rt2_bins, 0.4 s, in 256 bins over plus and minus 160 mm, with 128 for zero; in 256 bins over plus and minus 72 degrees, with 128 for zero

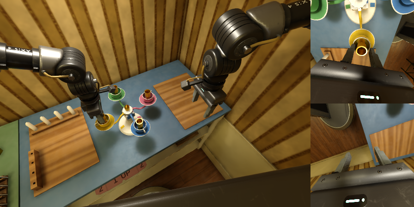R 410 -235 1080, 0 0 -100, 97 24 0, 70. L 500 175 973, 0 0 -100, -99 -17 0, 42. Base. Camera 123 -12 1530, 59 -9 -80, -16 -99 0

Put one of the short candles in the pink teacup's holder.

0 128 128 128 128 128 128 93 131 151 158 128 128 147 164 128 128 128
